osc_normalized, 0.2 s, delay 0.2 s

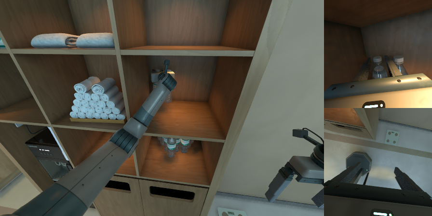R 384 -385 1204, 0 0 -100, 0 -100 0, 128. L 966 117 1461, 95 31 0, 31 -95 0, 53. Base. Head 6 29. Camera 147 6 1639, 87 9 -48, 10 -99 0

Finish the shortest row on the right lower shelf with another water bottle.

[-0.002, -0.001, 0.000, 0.000, 0.000, 0.000, -1.00, 0.001, -0.003, -0.001, 0.003, 0.001, 0.004, 0.18, 0.000, 0.000, 0.000, 0.000, 0.000]
